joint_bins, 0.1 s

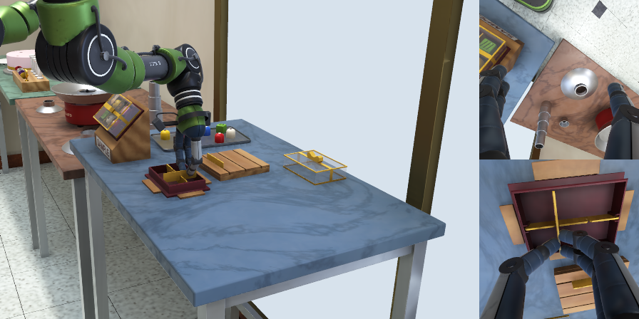R joints -28 2 83 -28 -106 -55, 415 -84 40, 2 9 -100, 16 98 9, 0, tips 0 -7 145, 12 7 146, -12 7 146. L joints 24 -10 121 -41 -104 -107, 339 411 203, 0 0 -100, -34 94 0, 126, tips 0 75 145, 12 -74 147, -12 -74 147. Torso joints 831. Base. Camera -229 -1088 490, 58 74 -34, 79 -61 2

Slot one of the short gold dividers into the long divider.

128 128 126 128 129 129 0 128 128 128 128 128 128 128 128 128 128 128 128 128 128 128 255 128 128 128 128 128 128 128 128 128 128 128 128 128
